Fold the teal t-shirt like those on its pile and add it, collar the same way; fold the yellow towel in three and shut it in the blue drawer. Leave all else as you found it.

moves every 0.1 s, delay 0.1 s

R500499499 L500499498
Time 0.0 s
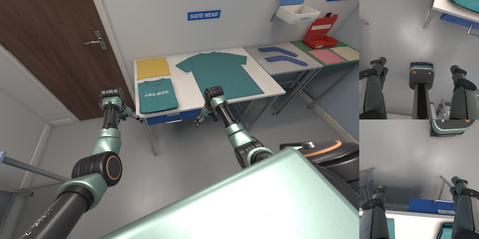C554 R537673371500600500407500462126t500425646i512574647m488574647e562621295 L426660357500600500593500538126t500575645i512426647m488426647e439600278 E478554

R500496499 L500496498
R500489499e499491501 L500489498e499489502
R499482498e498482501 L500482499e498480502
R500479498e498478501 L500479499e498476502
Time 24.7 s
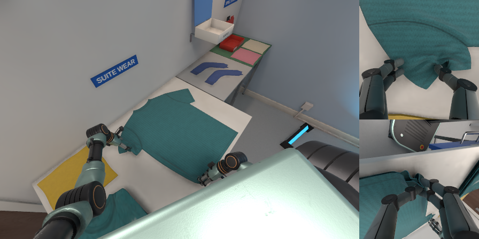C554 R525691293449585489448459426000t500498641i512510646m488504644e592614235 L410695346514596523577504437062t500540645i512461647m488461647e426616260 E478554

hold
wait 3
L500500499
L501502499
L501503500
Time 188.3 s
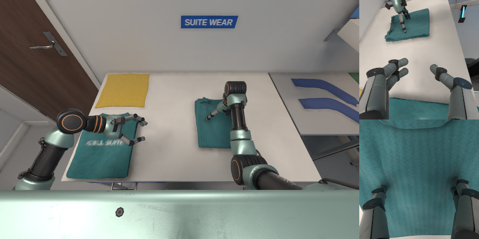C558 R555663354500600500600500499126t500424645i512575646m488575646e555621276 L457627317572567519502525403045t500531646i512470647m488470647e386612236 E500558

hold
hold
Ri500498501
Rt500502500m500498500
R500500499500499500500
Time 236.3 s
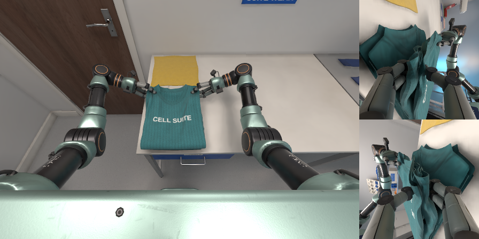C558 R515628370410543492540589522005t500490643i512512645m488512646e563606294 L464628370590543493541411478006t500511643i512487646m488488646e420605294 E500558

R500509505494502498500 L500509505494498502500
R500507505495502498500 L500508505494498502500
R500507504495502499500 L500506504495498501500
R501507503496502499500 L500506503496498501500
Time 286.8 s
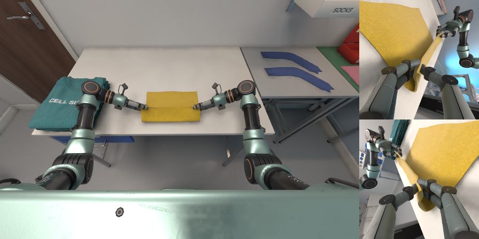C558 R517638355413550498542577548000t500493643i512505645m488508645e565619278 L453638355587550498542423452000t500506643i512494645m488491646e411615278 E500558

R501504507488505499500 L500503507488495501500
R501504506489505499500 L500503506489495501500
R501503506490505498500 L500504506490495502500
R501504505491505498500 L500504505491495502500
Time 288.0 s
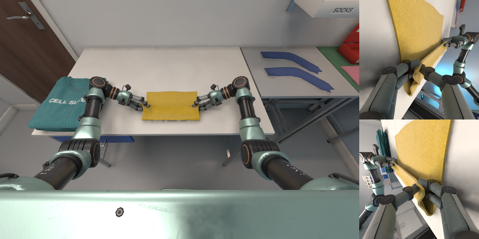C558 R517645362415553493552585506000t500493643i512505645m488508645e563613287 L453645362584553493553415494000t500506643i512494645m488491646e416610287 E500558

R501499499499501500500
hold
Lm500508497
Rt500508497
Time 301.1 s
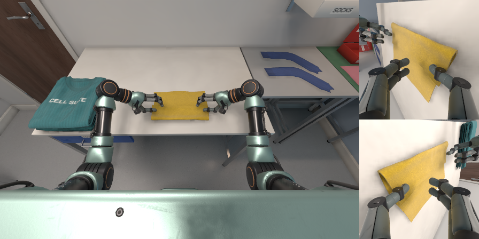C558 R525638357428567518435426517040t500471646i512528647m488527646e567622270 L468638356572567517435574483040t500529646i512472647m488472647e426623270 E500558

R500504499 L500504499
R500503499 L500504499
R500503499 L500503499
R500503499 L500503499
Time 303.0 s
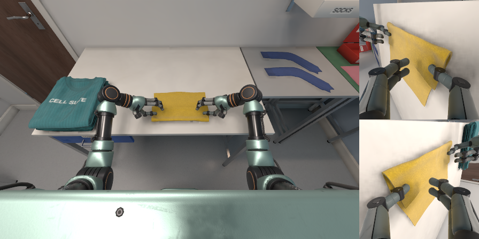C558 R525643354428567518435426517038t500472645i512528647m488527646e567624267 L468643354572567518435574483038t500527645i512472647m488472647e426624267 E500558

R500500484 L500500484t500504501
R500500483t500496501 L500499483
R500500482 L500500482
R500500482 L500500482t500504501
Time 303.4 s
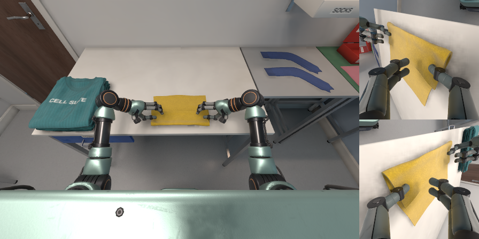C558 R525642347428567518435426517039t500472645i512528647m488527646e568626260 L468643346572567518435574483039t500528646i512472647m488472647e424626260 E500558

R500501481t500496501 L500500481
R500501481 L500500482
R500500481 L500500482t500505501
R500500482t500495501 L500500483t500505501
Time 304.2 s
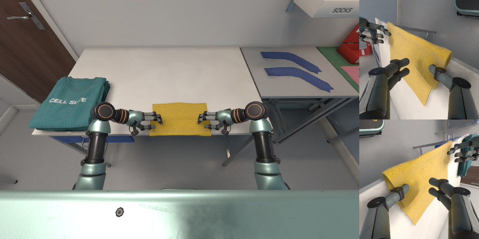C558 R525642334428567518435426517039t500471645i512528647m488527646e572628248 L468643334572567518435574483039t500529645i512472647m488472647e421628249 E500558

R500501491 L500501491
Rt500495502
hold
L500500499
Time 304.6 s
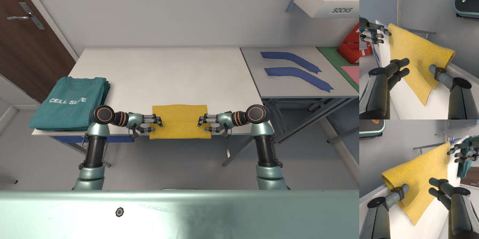C558 R525642331428567518435426516039t500471646i512528647m488527646e573628245 L468643331572567518435574483040t500529645i512472647m488472647e420628245 E500558

hold
Lt500505501m500499500
R499500499t500494500m500501500 L499500499
R499498499m500501500 L499498499i500499500
R500496499t500493500i500501500 L499496499t500506502
R501495499m500501500 L499494499501500500500t500505501
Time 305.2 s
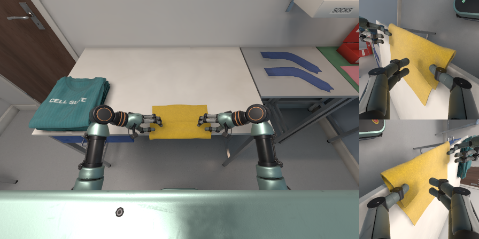C558 R525642331428567518435426517041t500470646i512528647m488528646e573628245 L468642331572567518435574483041t500530645i512472647m488472647e420628245 E500558

R502494499t500494500m500501500 L498493499t500505501i500499500m500499500
R502494498i500502500m500502500 L498494499t500503500
R503495498 L497495498500501499500i500499500m500499500
R505497497t500498500 L495497497t500499500i500498500m500498500
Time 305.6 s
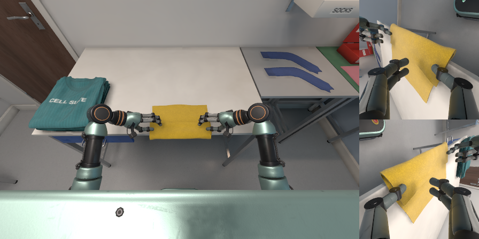C558 R526640331428567518435426517048t500464646i512529647m488529647e574627246 L467640331572567518435574484047t500535646i512471647m488471647e419628246 E500558

R509498494501499501500t500503500 L491498495501500499500t500497499
R514499492t500501500i500501500m500501500 L488499492
R516499490t500504499i500497499m500497499 L487499489500500499500
R516499489500500501500t500502500i500502500m500502500 L487499489500500499500
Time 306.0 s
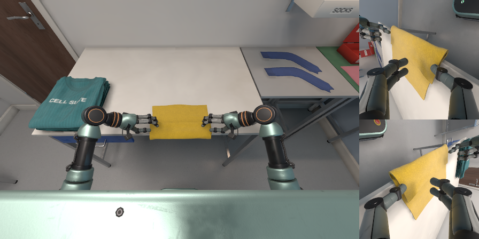C558 R531639328427567518435425516048t500465646i512530647m488530647e581625243 L463639328573566518436575484046t500532646i512470647m488469647e412626243 E500558

R512501489501500503500i500502500 L489501489501500498500t500501500i500499500m500499500
R509504489501500505500 L492504490501500495500t500501500
R507507490501500506500t500499500i500502500 L494507490501500494500i500498500m500498500
R506510492502500506500m500501500 L494510491502500493500i500499500m500499500
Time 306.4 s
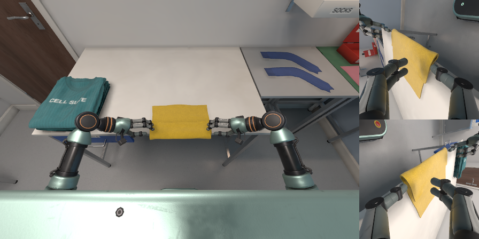C558 R536641324424563518439422515047t500467646i512532646m488532646e593621237 L459640324576562519440578485047t500533645i512469647m488469647e401622238 E500558

R503512494502500507500m500501500 L496513494502500493500t500501500i500498500m500498500
R501513496502500507500 L498513497502500493500m500499500
R500514498502500507500 L500513499502500493500t500501500
R500514500502500507500 L500514499502500493500
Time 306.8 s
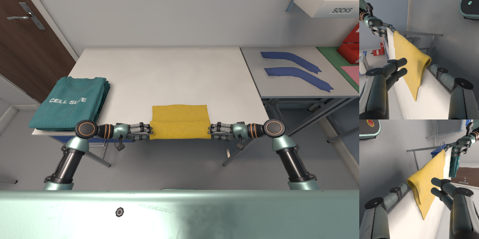C558 R537646322418554520447416513049t500466645i512532646m488532646e596619232 L458646322582554520448584487049t500533645i512467647m488467647e397620232 E500558

R500511500501500506500 L500512500502500494500
R500508500501500505500 L500508500501500495500
R498504500501501504500 L502504501501500496500
R495501500 L505501501
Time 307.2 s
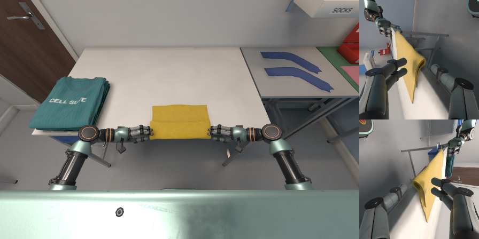C558 R537651322414546521455411511049t500466645i512532646m488532646e594620231 L458650322586546521456589489050t500534645i512467647m488467647e399620231 E500558

R493500500501500501500 L507499500
R491499501 L509499500
R490499501 L510500500500500499500
R490499500 L510500500
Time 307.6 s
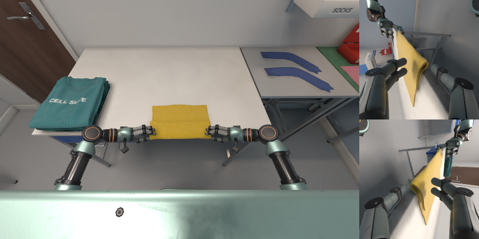C558 R533651323413545522457411510049t500466645i512532646m488532646e589622231 L462651323587544521457590489050t500534645i512467647m488467647e404623231 E500558

R491499500500500501500 L509499500
R492499500 L508499500
R495500499 L505499500
R498499499
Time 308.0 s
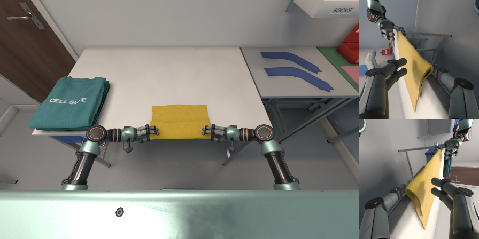C558 R529651323413544522457410511049t500466645i512532646m488532646e586624231 L465651323587544521457590489050t500534645i512467647m488467647e408624232 E500558

L500499499
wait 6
Rt500501500 Lt500499500i500501500m500501500
Rt500505499i500497500m500497500 Lt500496499i500504499m500504499
Rt500501500i500500501m500499500 Lt500499500i500501500m500501500
Rt500505499i500496499m500496499 Lt500495499i500505499m500504499
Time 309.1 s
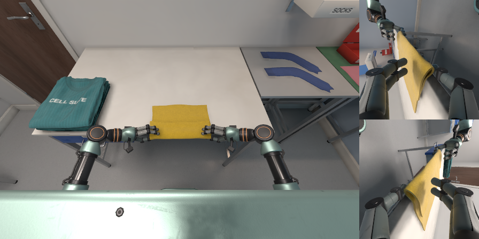C558 R529651323413544522457410511046t500468645i512532646m488531646e586624231 L465651323587544521457590489046t500532645i512469647m488469646e408624232 E500558

Rt500502500i500497500m500497500 Lt500498500i500502500m500502500
Rt500504500m500497500 Lt500496500i500503500m500503500
Rt500499501i500500501m500501501 Lt500501500i500500501m500499500
Rt500505500i500496500m500497500 Lt500496500i500504500m500503500
Rt500499500i500499500m500500501 Lt500501501i500501500m500500501
Rt500504499i500497499m500497499 Lt500497500i500503499m500503500
Rt500502500i500497500m500496500 Lt500497500i500503500m500503500
Rt500503500i500498500m500497500 Lt500497499i500503499m500502499
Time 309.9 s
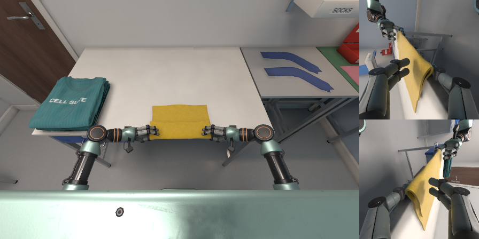C558 R529651323413544522457410511038t500472645i512527646m488528647e586624231 L465651323587544521457590489038t500528645i512473647m488472647e408624232 E500558

Rt500507499i500495499m500495499 Lt500493499i500506499m500506499
Rt500501500i500499500m500499500 Lt500499500i500501500m500502500
Rt500505499i500495499m500495499 Lt500495499i500504499m500504499
R500498499t500499500i500500501m500500501 L500498499t500501501i500500501m500500501
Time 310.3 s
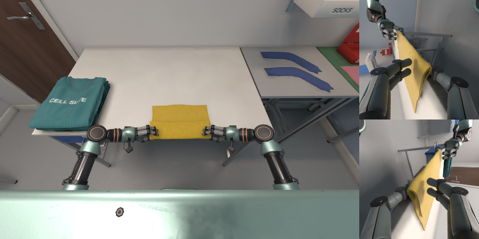C558 R529651323413544522457410511028t500478645i512523646m488523646e586624231 L465651323587544521457590489028t500523645i512478646m488477646e408624232 E500558

Rt500504499i500497499m500497499 Lt500496499i500503499m500503499
Rt500498501i500501501m500501501 Lt500501501i500500501m500501501
Rt500502500i500498500m500497500 Lt500498500i500502500m500502500
Rt500500501i500498501 Lt500500501m500502501
Rt500503499i500498499 Lt500497500i500502500m500502500
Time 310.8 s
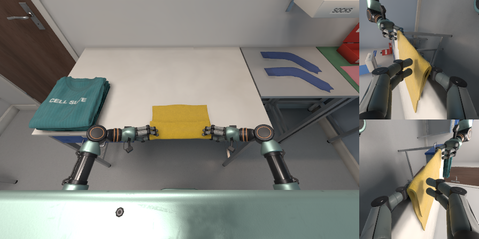C558 R529650323413544522457410511025t500479645i512522646m488521646e586624231 L465650323587544521457590489025t500521645i512479646m488479646e408624232 E500558

Rt500508498i500494498m500494498 L499499498t500492498i500506499m500506499
Rt500501500i500499500m500499500 Lt500499500i500501500m500501500
Rt500503500i500497500m500497500 L500499499t500496499i500504499m500504499
R500499499t500498501i500502501m500501501 Lt500501501i500500501m500501500
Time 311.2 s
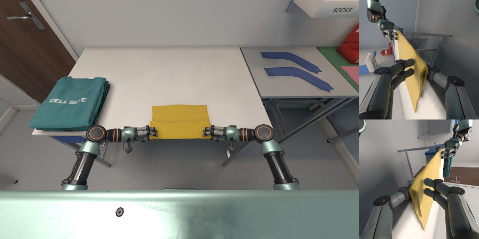C558 R529650323413544522457410511018t500483644i512518646m488518646e586624231 L465650323587544521457590489017t500517644i512483646m488482646e407624231 E500558

Rt500504499i500497499m500497499 Lt500495499i500504499m500504499
Rt500501502i500498501m500498501 Lt500501500i500499500m500500501
Rt500500501i500499500m500499500 Lt500496499i500503499m500503499
Rt500504499i500496499m500496499 Lt500501501i500500501m500499501
R500499499t500501500i500499500m500499500 Lt500495499i500504499m500503499
Rt500506498i500496499m500496499 L500499499t500491497i500507498m500507498
Rt500509497i500494498m500493498 Lt500489496i500508497m500509497
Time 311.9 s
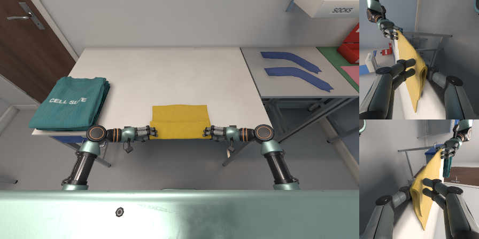C558 R529650323413544522457410511011t500486644i512515645m488514646e586624231 L465650323587544521457590489012t500514644i512485646m488485646e407624231 E500558

R500499499t500511495i500492497m500492497 Li500507498
Ri500493498m500493498 Lt500493497m500506498
Rt500507497m500493498 Li500506498
Li500506498m500507498
hold
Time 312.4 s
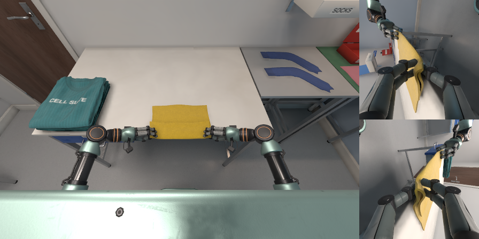C558 R529650323413544522457410510002t500492643i512511645m488510645e586624231 L465650323587544521457590489003t500509643i512489645m488489645e408624231 E500558

Ri500494498 L499499498
R501498499t500508497 Li500506498
L500499499
R500499499m500493497
Ri500493498m500492497 Lt500492497
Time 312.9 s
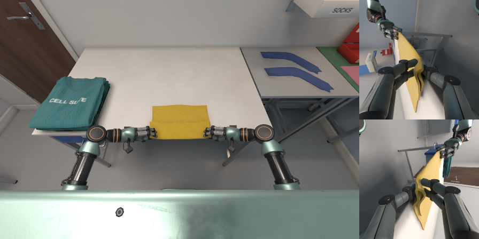C558 R529650323413544522457410510002t500492643i512511645m488511645e586623231 L465650323587544521457590489003t500509643i512489645m488489645e407624231 E500558

hold
Li500507498
Lm500507498
Rt500508496
Lm500508497
Lt500491496
R501497499498501500500 L500497499498499499500
R501496500495502501500 L500495500496498499500
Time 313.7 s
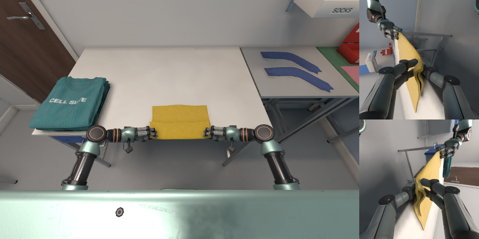C558 R529650323413544522458410512001t500492643i512511645m488510645e586623231 L465650323587544521458590488002t500509644i512490645m488489646e407624231 E500558

R500495500494502501500 L499495500495497499500i500508497
R500494500494503502500 L499494500494497498500
R500494500493503502500 L500493500492497498500
R500494500492504502500 L500493501492496498500
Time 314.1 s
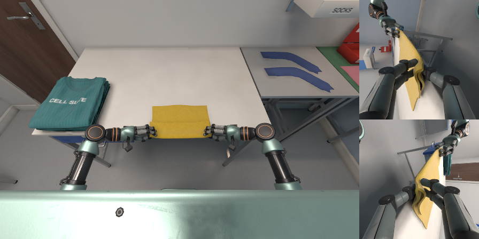C558 R529648323413544521460411521001t500492643i512510645m488510645e587623232 L465648323588544521460589479002t500509644i512490645m488489646e407624231 E500558

R500493501491504502500 L500493502492496498500
R501492501491504502500 L500493502491496498500
R501492502490504502500 L500492502490496498500
R500492502490504502500 L499492502490495497500
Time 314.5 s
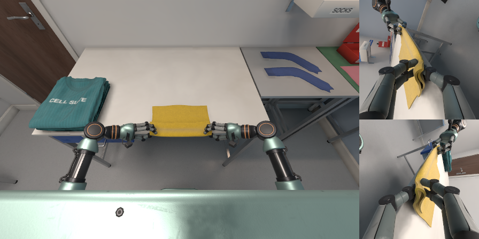C558 R529645324413544520464413535001t500492643i512510645m488510645e588623233 L465645324587544520465587465002t500509644i512490645m488489646e406624233 E500558

R500492503489505502500 L499492502489495497500
R501492503489505503500 L500492502489495497500
R501492503488506503500 L500491503488495497500
R501492503488506503500 L500492504488495497500
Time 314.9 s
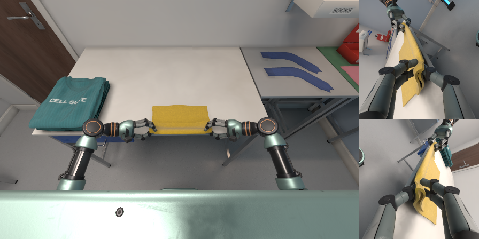C558 R530642326412544519471419551001t500492643i512510645m488510645e588623235 L465642326588543520471581449002t500509643i512490645m488489646e405624235 E500558

R500491504487506503500 L499492504487494497500
R500491505486505502500 L499492504487494498500
R500492505486505502500 L499491505486494498500
R500492506486506502500 L500491507486494497500
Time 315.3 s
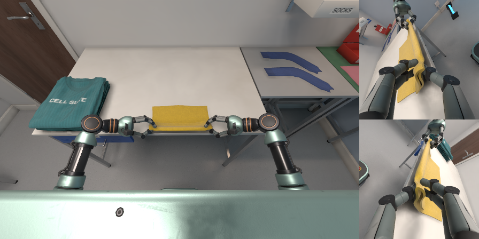C558 R529638328412545517480432571001t500492643i512510645m488510645e588623240 L465638328588544518480568430002t500509643i512490645m488489645e405624239 E500558

R501492507486507502500 L500491508485494497500
R501491508486506502500 L500492508485494498500
R500492508485506502500 L499492508485494498500
R500492510484506502500 L499493509485494498500
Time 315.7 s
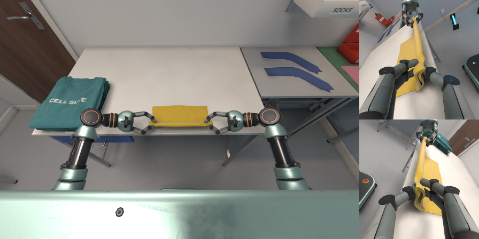C558 R529636331412545516488447584001t500492643i512510645m488510645e588623243 L465636331588545517489553416002t500509643i512490645m488489645e406624243 E500558

R500494509485506502500 L499494509485494498500
R500494510484507502500 L500494510484494497500
R501495510484507502500 L500495509484494498500
R501495510484506501500 L499495510484493499500
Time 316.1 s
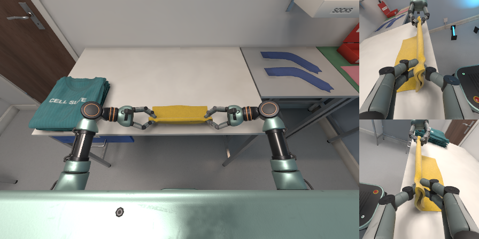C558 R529633336412546514498468595001t500492643i512510645m488510645e586623249 L465633336588545514498532405002t500509643i512491645m488490645e408624249 E500558

R500495510483506501500 L499495510483493499500
R500496510483507501500 L500496510483494499500
R500497511484507500500 L500497511483494499500
R500497510484506500500 L499497511484494500500
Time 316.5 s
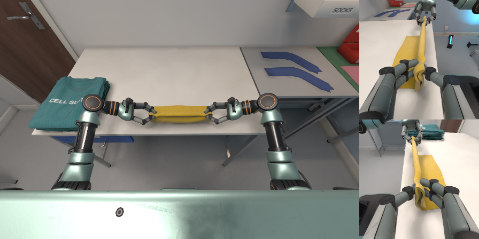C558 R529632340413547510508493599000t500492643i512509645m488510645e583623256 L465632340588547510508507401001t500509643i512491645m488490645e410624256 E500558

R500497511483507500500 L499497511484493500500
R501499511483507500500 L499498510483493500500
R501500510484507499500 L500499510483493500500
R500500510484507499500 L500500510484493501500
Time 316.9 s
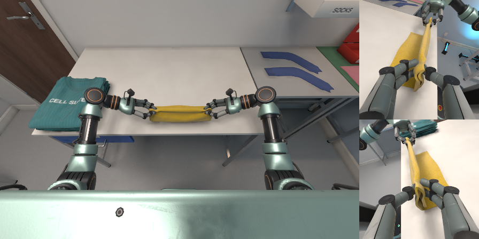C558 R529632346413550506519521596000t500492643i512509645m488510645e579621265 L465632346587549507519479404001t500509644i512491645m488490645e414622265 E500558

R500501510484507499500 L499501510484493501500
R500501510484507498500 L499501510484493501500
R500501509484507498500 L500501510485493501500
R501501509485507499500 L500502509485493502500
